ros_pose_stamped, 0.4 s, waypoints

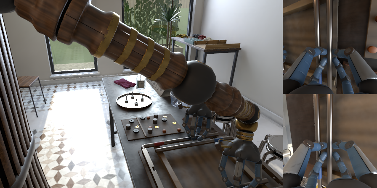R 738 -223 46, -25 -36 -90, 68 59 -43, 31, tips 0 -26 178, 24 0 178, 0 25 178, -26 -1 178. L 736 107 46, -26 -36 -89, -68 72 -9, 28, tips 0 23 179, 24 -1 179, 1 -25 179, -23 1 179. Base. Camera 228 -695 685, 24 88 -40, 97 -26 1
right_pose: {position: {x: 0.7376, y: -0.2226, z: 0.0459}, orientation: {x: -0.394, y: -0.890, z: 0.224, w: 0.043}}
right_gripper: {position: 0.0309}
right_thumb: {thumb_x: 0.0000, thumb_y: -0.0259, thumb_z: 0.1781}
right_index: {index_x: 0.0243, index_y: 0.0002, index_z: 0.1780}
right_middle: {middle_x: 0.0004, middle_y: 0.0246, middle_z: 0.1777}
right_ring: {ring_x: -0.0257, ring_y: -0.0009, ring_z: 0.1780}
left_pose: {position: {x: 0.7364, y: 0.1075, z: 0.0463}, orientation: {x: 0.349, y: -0.908, z: 0.125, w: 0.193}}
left_gripper: {position: 0.0276}
left_thumb: {thumb_x: 0.0000, thumb_y: 0.0226, thumb_z: 0.1794}
left_index: {index_x: 0.0243, index_y: -0.0012, index_z: 0.1789}
left_middle: {middle_x: 0.0010, middle_y: -0.0245, middle_z: 0.1789}
left_ring: {ring_x: -0.0233, ring_y: 0.0008, ring_z: 0.1786}
base: {forward: 0.0000, left: 0.0000, turn_left: 0.000}

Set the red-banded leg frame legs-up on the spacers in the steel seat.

right_pose: {position: {x: 0.7340, y: -0.2225, z: 0.0799}, orientation: {x: -0.421, y: -0.876, z: 0.223, w: 0.069}}
right_gripper: {position: 0.0279}
right_thumb: {thumb_x: 0.0000, thumb_y: -0.0238, thumb_z: 0.1775}
right_index: {index_x: 0.0224, index_y: -0.0001, index_z: 0.1771}
right_middle: {middle_x: -0.0008, middle_y: 0.0229, middle_z: 0.1772}
right_ring: {ring_x: -0.0229, ring_y: 0.0003, ring_z: 0.1771}
left_pose: {position: {x: 0.7324, y: 0.1075, z: 0.0800}, orientation: {x: 0.322, y: -0.918, z: 0.108, w: 0.207}}
left_gripper: {position: 0.0101}
left_thumb: {thumb_x: 0.0000, thumb_y: 0.0176, thumb_z: 0.1765}
left_index: {index_x: 0.0181, index_y: 0.0018, index_z: 0.1758}
left_middle: {middle_x: -0.0010, middle_y: -0.0186, middle_z: 0.1759}
left_ring: {ring_x: -0.0192, ring_y: -0.0010, ring_z: 0.1765}
base: {forward: 0.0000, left: 0.0001, turn_left: 0.000}
